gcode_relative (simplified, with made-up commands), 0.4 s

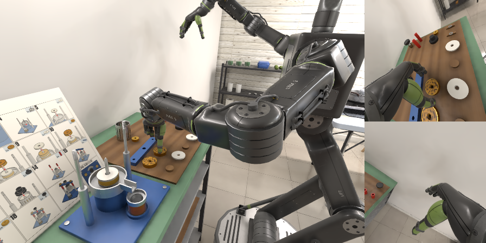R 548 -221 415, 0 0 -100, 100 0 0, 96, tips 15 -12 123, 21 106 124, 4 106 125, -13 107 122, -28 104 102. L 485 269 50, -1 0 -100, -50 87 0, 73, tips 15 -3 124, 24 -91 125, 7 -91 125, -10 -40 66, -22 -40 59. Base. Camera 193 816 416, 32 -85 -41, -93 -37 4

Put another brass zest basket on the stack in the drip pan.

T2 G91 G1 X-0.8 Y0.0 Z-7.3 A0.0 B0.0 C0.0 S65.6
T2 M100 (thumb) -0.2 -4.4 0.0
T2 M100 (index) 0.0 7.6 -0.1
T2 M100 (middle) 0.0 4.8 0.0
